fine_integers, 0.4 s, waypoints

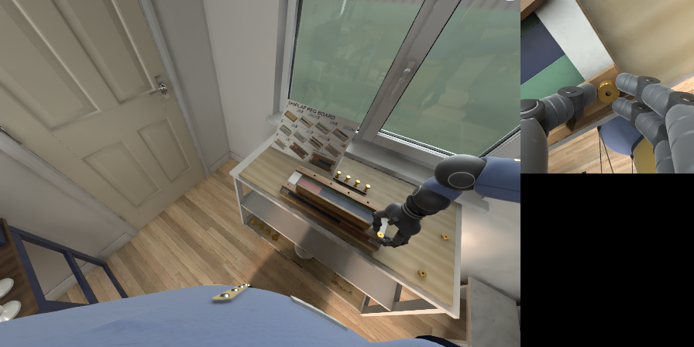R 497 -395 831, 0 0 -100, -87 -50 0, 19, tips 0 -24 176, 15 19 178, -15 17 178. Base. Camera 130 10 1514, 63 15 -76, 23 -97 -1
49669,-39508,83123,27184,-15733,-34,1885,0,-2350,17628,1517,1859,17788,-1517,1711,17843,0,0,0

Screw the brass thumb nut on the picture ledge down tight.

49884,-39846,83139,19154,-24941,-9,19,0,-1110,17215,1517,926,17472,-1517,861,17476,1,5,6
